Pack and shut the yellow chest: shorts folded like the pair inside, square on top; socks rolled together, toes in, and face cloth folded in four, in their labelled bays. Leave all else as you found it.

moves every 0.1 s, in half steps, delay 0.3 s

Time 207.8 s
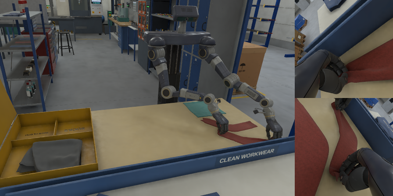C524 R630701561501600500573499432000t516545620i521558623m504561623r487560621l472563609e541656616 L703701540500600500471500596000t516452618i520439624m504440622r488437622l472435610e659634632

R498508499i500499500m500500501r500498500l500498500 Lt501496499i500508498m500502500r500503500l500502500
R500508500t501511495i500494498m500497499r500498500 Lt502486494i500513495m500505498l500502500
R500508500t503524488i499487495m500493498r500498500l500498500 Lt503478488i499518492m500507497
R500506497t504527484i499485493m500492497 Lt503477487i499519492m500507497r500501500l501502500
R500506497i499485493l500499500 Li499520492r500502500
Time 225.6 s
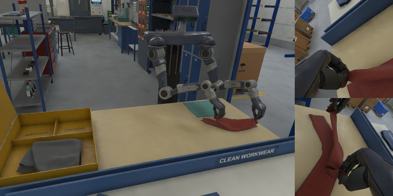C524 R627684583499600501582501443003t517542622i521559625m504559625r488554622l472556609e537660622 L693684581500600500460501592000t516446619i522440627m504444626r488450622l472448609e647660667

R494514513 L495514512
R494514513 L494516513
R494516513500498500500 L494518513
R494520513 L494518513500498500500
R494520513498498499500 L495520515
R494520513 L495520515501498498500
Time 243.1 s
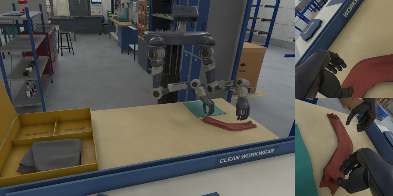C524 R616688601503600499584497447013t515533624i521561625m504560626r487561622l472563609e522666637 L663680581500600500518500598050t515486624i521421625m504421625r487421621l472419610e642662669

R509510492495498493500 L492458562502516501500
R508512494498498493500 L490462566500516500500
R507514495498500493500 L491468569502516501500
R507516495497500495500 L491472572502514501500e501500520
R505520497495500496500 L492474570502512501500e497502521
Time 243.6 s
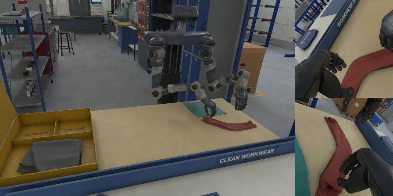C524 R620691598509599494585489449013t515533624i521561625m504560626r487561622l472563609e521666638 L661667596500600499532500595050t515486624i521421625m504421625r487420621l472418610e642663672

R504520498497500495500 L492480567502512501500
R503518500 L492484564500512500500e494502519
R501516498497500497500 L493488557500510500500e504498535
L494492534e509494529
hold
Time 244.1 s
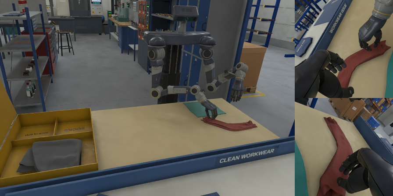C524 R622696597514599492585484449013t515533624i521561625m504560626r487561622l472563609e520667639 L660661615500600499544501590050t515486624i521421625m504421625r487420621l472418610e640663678

hold
R498500499
hold
hold
R497500503
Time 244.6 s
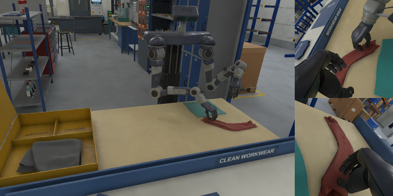C524 R622698596515598491584483449013t515533624i521561625m504560626r487561622l472563609e520667639 L659659621500600500547500588050t515486624i521421625m504421625r487420621l472418610e641663681

R497502503
R499504502
R499506502
R499504502
R497504500
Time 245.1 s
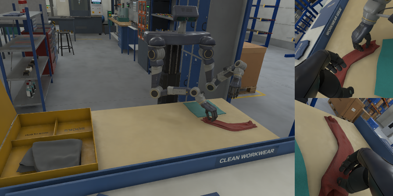C524 R622698596515599491584483449013t515533624i521561625m504560626r487561622l472563609e520667640 L659659621500600500547500588050t515486624i521421625m504421625r487420621l472418610e641663681

R497504500
R497506500
R499506502
R497506503
L499500502
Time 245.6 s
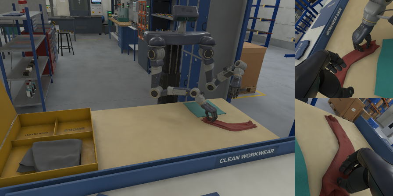C524 R622700596515598491584483449012t515533624i521561625m504560626r487561622l472563609e520667640 L659659621500600500547500588050t515486624i521421625m504421625r487420621l472418610e641663681

hold
R497506500
Rt501499501
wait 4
R491506498t500498501
R485504495500498500500
R482504493500496500500t500497501
R479504490500496500500t499496500
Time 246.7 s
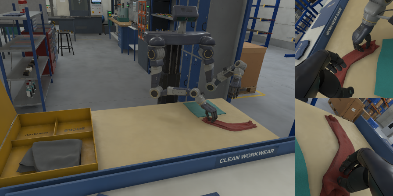C524 R622700596515598491584482449011t515535624i521561625m504560626r487561622l472563609e519667640 L659659621500600500547500588050t515486624i521421625m504421625r487420621l472418610e641663681

R477504490500496500500t499495500
R477504490500496500500t498494501
R477504490502496501500
R475504489502496501500t498495501
R474504488500496500500t498495501
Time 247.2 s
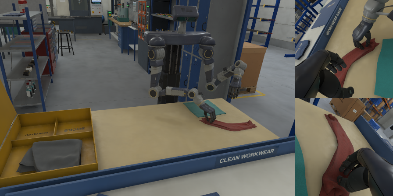C524 R618700594515598491586482452011t516535624i521561625m504560626r487561622l472563609e517667642 L659659621500600500547500588050t515486624i521421625m504421625r487420621l472418610e641663681

R474506488500494500500t497494501
R474506488500494500500
R474504488500494500500
R474506488
R474506488499496502500
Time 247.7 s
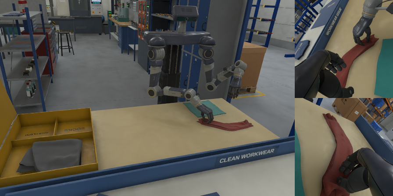C524 R612700591516598493588482456012t515534624i521561625m504560626r487561622l472563609e515667644 L659659621500600500547500588050t515486624i521421625m504421625r487420621l472418610e641663681

R472504489500494503500
R472504489502494501500
R475504489500496500500
R477504490500496500500
R478504492500496500500
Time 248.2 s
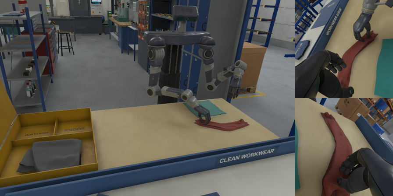C524 R606700587516599494590483460013t515533624i521561625m504560626r487561622l472563609e514667646 L659659621500600500547500588050t515486624i521421625m504421625r487420621l472418610e641663681

R479504490500496500500
R481504491t499495502
R484504494500498500500
R490504496499498502500
hold
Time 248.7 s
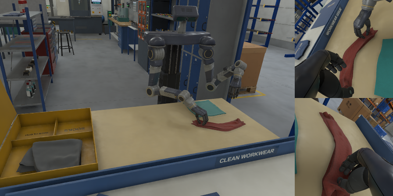C524 R601700585517598494591483463013t515533624i521561625m504560626r487561622l472563609e513667648 L659659621500600500547500588050t515486624i521421625m504421625r487420621l472418610e641663681

hold
R496506502t499496500
hold
R490504496
R484504491500498500500
R479504490
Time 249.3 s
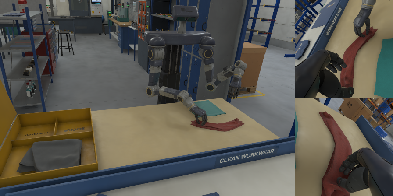C524 R600700584516599494592483464013t515533625i521561625m504560626r487561622l472563609e513667648 L659659621500600500547500588050t515486624i521421625m504421625r487420621l472418610e641663681

R478504489500496500500
R476504487t499497501
R475504486500498500500
R475504486500498500500
R475504486500496500500
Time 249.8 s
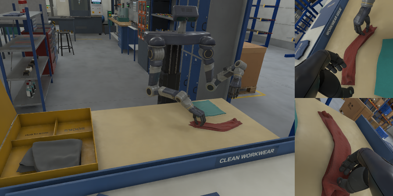C524 R596700581517598494592483466013t515533624i521561625m504560626r487561622l472563609e514667648 L659659621500600500547500588050t515486624i521421625m504421625r487420621l472418610e641663681

R474504488
R474504488500496500500t499496500
R471504488
R471504488502496501500
R469504487
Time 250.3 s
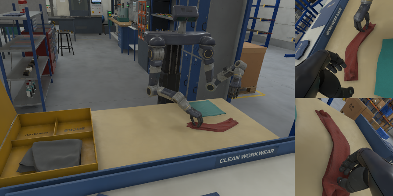C524 R590700577517598495593482469012t515534624i521561625m504560626r487561622l472563609e514667648 L659659621500600500547500588050t515486624i521421625m504421625r487420621l472418610e641663681

R469504487500496500500
R468504488t499496501
R468502488499496502500t500499501i500499500m500499500r500495500l500495500
R468504488499496502500t500504499i500497499m500497499r500494500l500494500
R466504487500496500500t501509497i500494498m500496498
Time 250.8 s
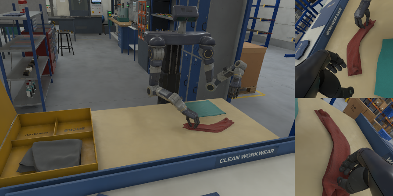C524 R582700574517598496594483472012t515534624i521561625m504560626r487561622l472563609e515667648 L659659621500600500547500588050t515486624i521421625m504421625r487420621l472418610e641663681

R465502488500496500500t500505499i500496499m500497499r500497500l500497500
R465500488500496500500t499500500i500499500m500499500
R467502490500496500500t499497501
R467502490500496500500t499496501r500499500l501499500
R465502488500496500500t499495502i500502501
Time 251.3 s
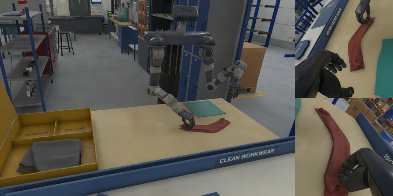C524 R574700570517599496595483475000t516542622i521556624m504557624r487554622l472556609e515667647 L659659621500600500547500588050t515486624i521421625m504421625r487420621l472418610e641663681

R465504488500496500500l500499500
R464504490500496500500t499495502
R464504490500496500500r500499500
R464504490
R463504491
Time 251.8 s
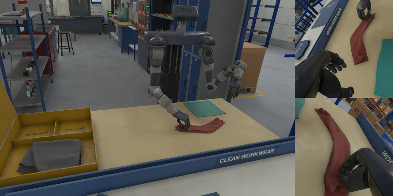C524 R565701567517598497596482479001t516541622i521557625m504557625r487553622l472555609e516667645 L659659621500600500547500588050t515486624i521421625m504421625r487420621l472418610e641663681

R461504493t499494502
R460504494500502500500
R460504494500504500500l500499500
R459504496502504501500
R457504497502504501500
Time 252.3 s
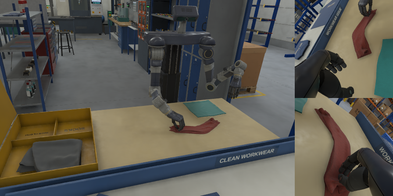C524 R555700564518598496596482479001t516541622i521557625m504557625r487553622l472555609e516667643 L659659621500600500547500588050t515486624i521421625m504421625r487420621l472418610e641663681

R456504499
R457504500500504500500
R456504502
R459504504499504502500
R459504504
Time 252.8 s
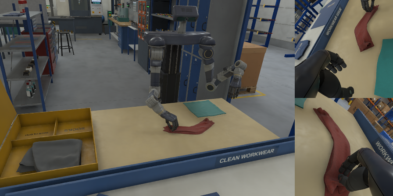C524 R544700563517598496595482476001t516541623i521557625m504557625r487553622l472554609e516667642 L659659621500600500547500588050t515486624i521421625m504421625r487420621l472418610e641663681

R461504506502504501500
R462504504
R464504505502504501500
R467504508500504500500
R468504509500506500500
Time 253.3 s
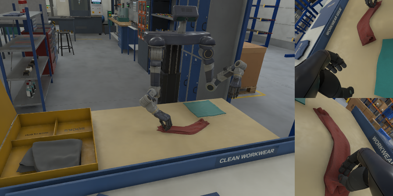C524 R534700564517598495595482473002t516541623i521557625m504557625r487553622l472554609e516667642 L659659621500600500547500588050t515486624i521421625m504421625r487420621l472418610e641663681

R470504511502506501500
R471504512502506501500
R471504512500508500500
R471504515500508500500
R471504518500508500500
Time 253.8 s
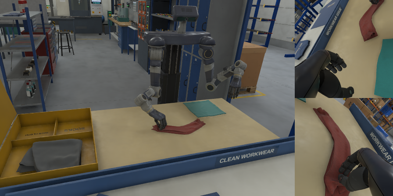C524 R526700566517598495593483469002t516541623i521557625m504557625r487552622l472554609e516667643 L659659621500600500547500588050t515486624i521421625m504421625r487420621l472418610e641663681

R472504520502506501500
R472504520502506501500
R474504520500508500500
R475504523500508500500
R475504523500506500500
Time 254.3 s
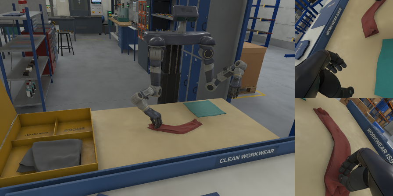C524 R518700570516598494591483462002t515541623i521557625m504557625r487552622l472554609e517667647 L659659621500600500547500588050t515486624i521421625m504421625r487420621l472418610e641663681

R476504522502506501500
R477504523502506501500
R476504524500506500500
R479504524500506500500
R481504525
